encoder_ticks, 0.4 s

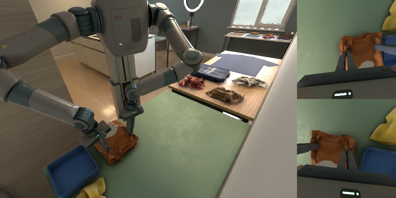R joints 74 59 -121 109 74 -44 39, 439 -327 85, -5 20 -98, 26 -94 -21, 7. L joints 65 -3 -112 95 54 -64 126, 399 -183 85, 6 -20 -98, 26 -94 21, 7. Torso joints 885. Base. Camera 936 -346 699, -72 40 -57, 51 86 -4
2892,2716,672,3290,2892,1547,2496,7,2788,2008,769,3132,2667,1322,3481,7,885,0,0,2048

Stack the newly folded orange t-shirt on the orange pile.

2887,2715,672,3287,2889,1551,2496,4,2785,2008,768,3126,2670,1327,3473,7,885,0,0,2048
